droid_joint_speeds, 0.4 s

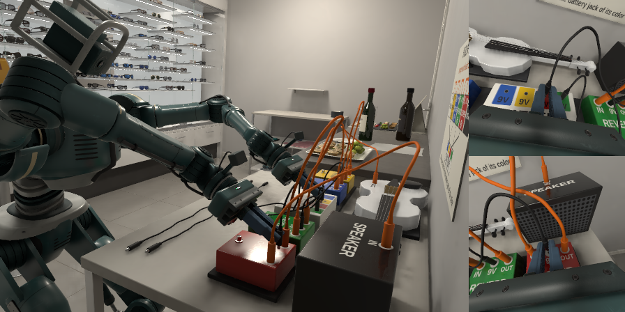R joints 116 26 -129 100 -139 62 108, 637 -161 909, 85 -17 -49, -19 -98 1, 10. L joints 102 34 -111 86 -136 35 70, 693 130 909, 83 -23 -50, -27 -96 0, 10. Torso joints 262. Base. Camera 734 -720 1179, -30 93 -22, 95 32 4

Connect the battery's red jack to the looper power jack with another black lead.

[-0.12, -0.02, -0.01, -0.04, -0.11, 0.00, 0.07, 1.00, -0.13, -0.01, 0.03, -0.04, -0.14, -0.03, 0.06, 1.00, 0.000, 0.000, 0.000, 0.000]
